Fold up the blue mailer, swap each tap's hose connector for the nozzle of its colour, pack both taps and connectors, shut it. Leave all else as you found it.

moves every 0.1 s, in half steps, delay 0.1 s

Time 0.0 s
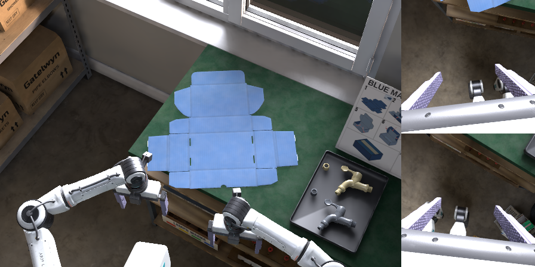C558 R513916405500600500598500481128e574859362 L441917437500600500598500481128e373859406

hold
B500500503
B500500512
B500500523
B500500534
R498500501 L497500500 B500500545
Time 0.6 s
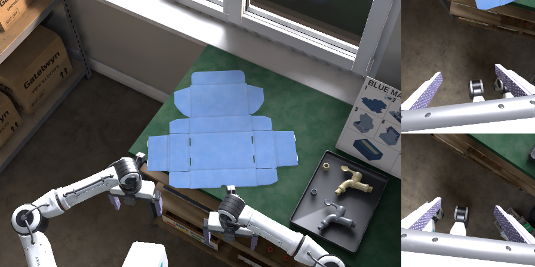C558 R507917409500600500599500487128e570859370 L432917436500600500599500487128e367859400

B500500554
B500500561
B500500567
B500500572
R497500500 L499500498 B500500575
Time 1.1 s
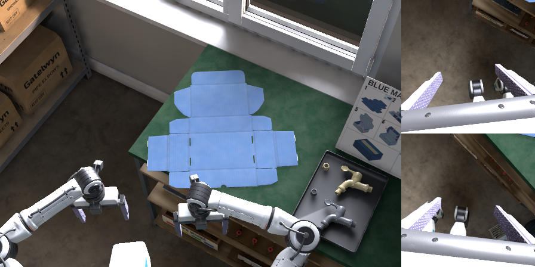C558 R481917418500600500599500512128e552859396 L403917427500600500599500512128e348859376

B500500575
B500500574
L500500500 B500500572
B500500568
B500500562
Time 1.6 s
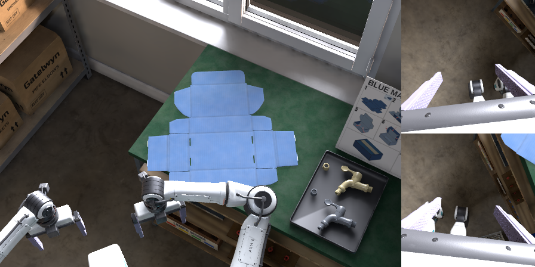C558 R453917421500600500593500537128e530859416 L375917409500600500593500537128e335859349

B500500555
L501500502 B500500546
R503500500 B500500536
B500500525
L501500502 B500500513
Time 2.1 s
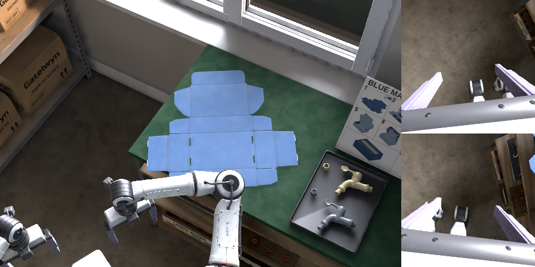C558 R432917419500600500584500554128e506859430 L358917392500600500584500554128e330859323

R501500502 B503500504
L501500502 B513500500
B527500499
B541500500
B551500500
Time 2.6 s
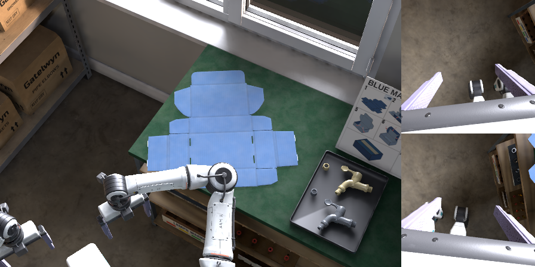C558 R426916428500600500584500554128e500860439 L352917401500600500584500554128e324859331

B556500500
R500500500 B556500500
B552500501
B543500501
B531500500
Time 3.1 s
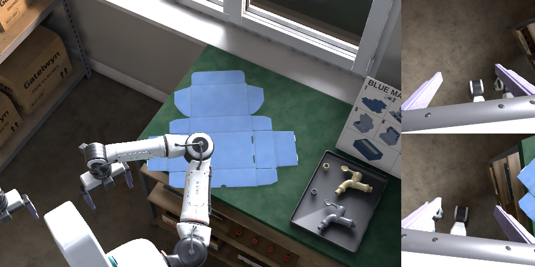C558 R411917451500600500584500554128e486860460 L337917424500600500584500554128e311859352

B516500500
B504500498
B500500492
L502498499 B503500483
B506500474
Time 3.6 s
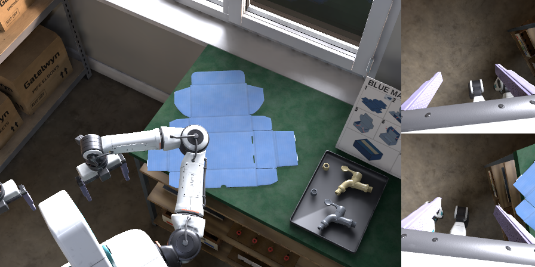C558 R410916456500600500585500553128e483859467 L335917430500600500585500553128e306859361

R501502502 B509500465
L501500502 B511500457
B512499450
R501500502 B513499443
L503500500 B514499437
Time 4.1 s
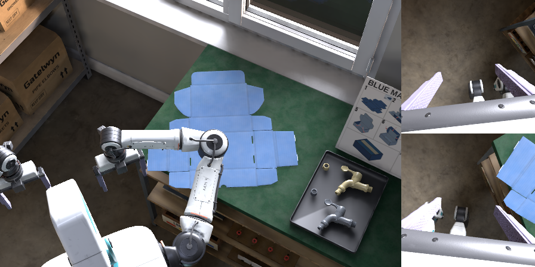C558 R425917463500600500592500539128e497860462 L347917450500600500592500539128e307859383

B516499433
B517499429
B517499425
R502500499 B517499422
B518499421
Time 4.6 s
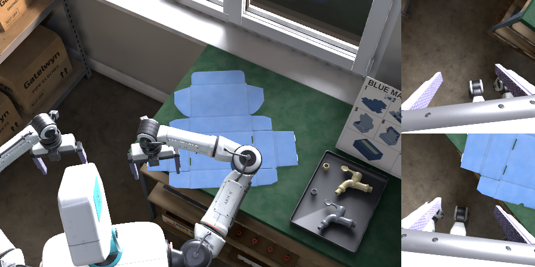C558 R453916469500600500599500512128e521860449 L374917478500600500599500512128e317859423

B518499420
B518498421
B518498423
B517499426
B516499430
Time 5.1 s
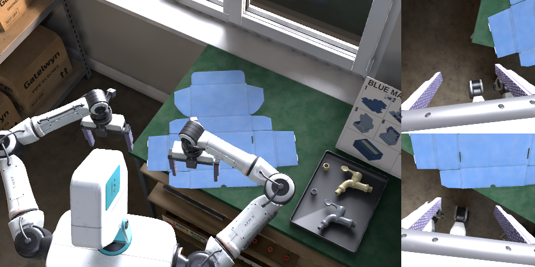C558 R485917466500600500598500481128e544860426 L412917498500600500598500481128e342859463

B515499434
B514499440
B512500446
R498500501 B510500453
B509500460
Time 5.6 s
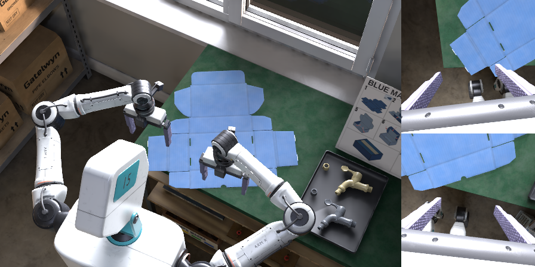C558 R509916457500600500590500457128e557860400 L446917506500600500590500457128e373859492

L498500501 B507500468
L498500501 B505500477
B503500486
R498500501 L497500500
hold
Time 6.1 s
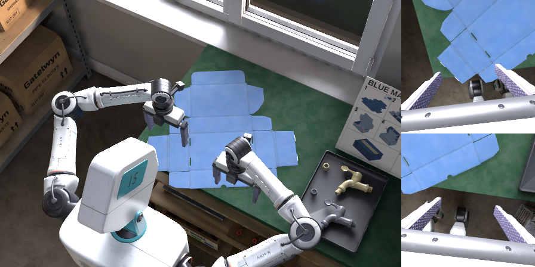C558 R515917453500600500587500450128e559860393 L457917507500600500587500450128e383859499

hold
hold
hold
R500504500 L500504500
R500518500e500518500 L500518500e500518500
R500534500e500536500 L500534500e500534500
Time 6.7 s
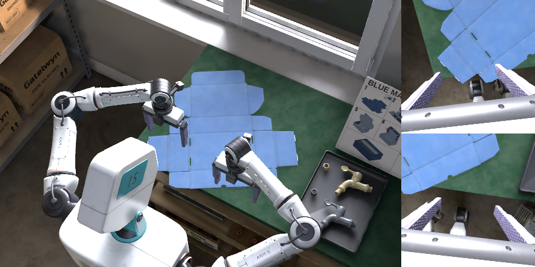C558 R515917453500600500587500451128e559860393 L457918507500600500587500451128e382860499

R500546500e500544500 L500546500e500544500
R500550500e500544500 L500548500e500546500
R500548500e502546499 L500548500e498546501
R500540500e500542500 L500542500e500540500
R500528500e499534498 L500528500e502534499
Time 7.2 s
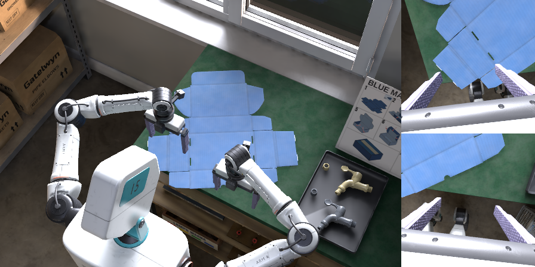C558 R515929453500600500587500451128e559871393 L457930507500600500587500451128e382871499

hold
hold
hold
hold
hold
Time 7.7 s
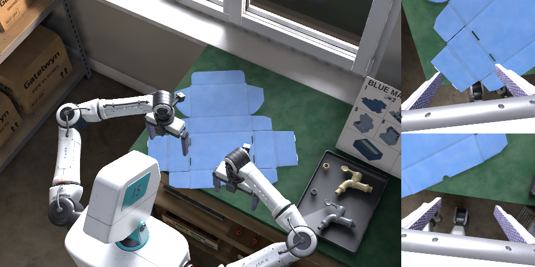C558 R515932453500600500587500451128e559875393 L457933507500600500587500451128e383875499

hold
R494502499500502503500
R484506499500504510500
R472510498500508517500
R457512499499512526500
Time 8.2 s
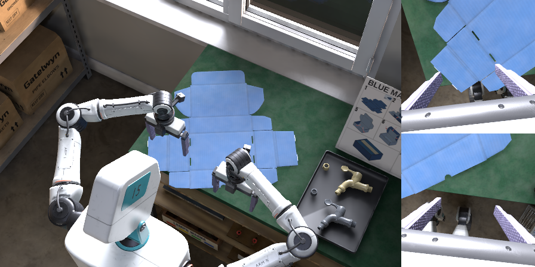C558 R513934453495600500586504448128e559876393 L457933507500600500587500451128e383876499

R441510501497516534500
R428504500494522544500e511526485
R420496501493530552500e512528479
R414484508491536559500e512534476
R415470515486542567500e513544473
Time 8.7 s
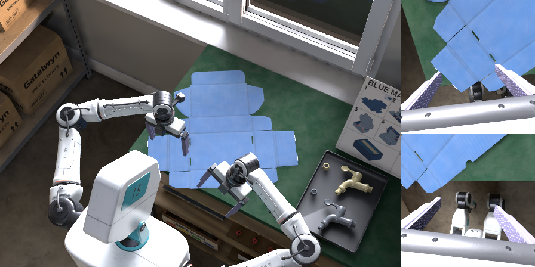C558 R491934453451587502560535428128e563885388 L457933507500600500587500451128e382876499

R421452527483550572500e512546469
R435434540476556576500e511546465
R455416557471560580500e508544467
R484396581466566583500e507534468
R517382602463568586500e504528475
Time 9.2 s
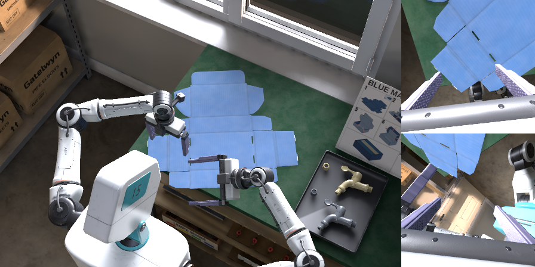C558 R477913467411538527485530406128e565896380 L457933507500600500587500451128e382875499

R552370620460568588500e501524487
R583364632458568592500e499516498
R613366633457566598500e498512504
R639380627458560602500e497506512
R660404616456556603500
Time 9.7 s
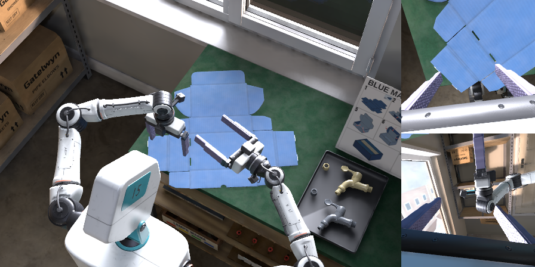C558 R502878502435485574438453437128e565899380 L457933507500600500587500451128e382875499

R674438601456554606500
R679470583455550609500
R671506566455546609500
R654532546457542605500e496502518
R633556530459538604500
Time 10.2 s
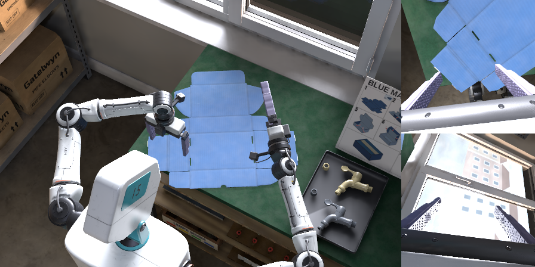C558 R548873523493488599503401488128e564898383 L457933507500600500587500451128e382876499

R605574515461534600500
R578582503461532593500
R551588493462528587500
R525584484464524580500
R506578478465522572500
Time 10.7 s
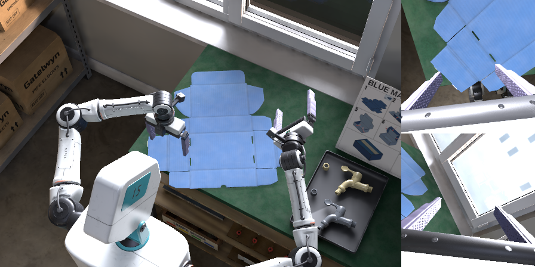C558 R567896523513531594580440508128e563898388 L457933507500600500587500451128e383876499

R491566474468518562500
R481556474471514553500
R478548474474512546500
R477536475478508538500
R478526479482506530500
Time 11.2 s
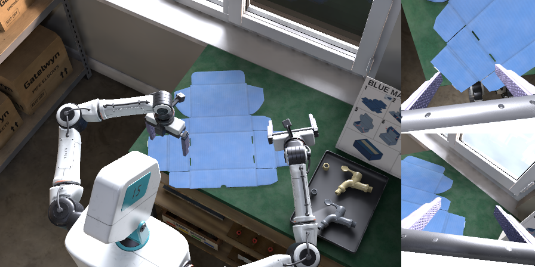C558 R562911516503558581599488505128e562898390 L457933507500600500587500451128e383876499

R481518484485504521500
R487512489489502513500
hold
hold
R500500500500500500500
hold
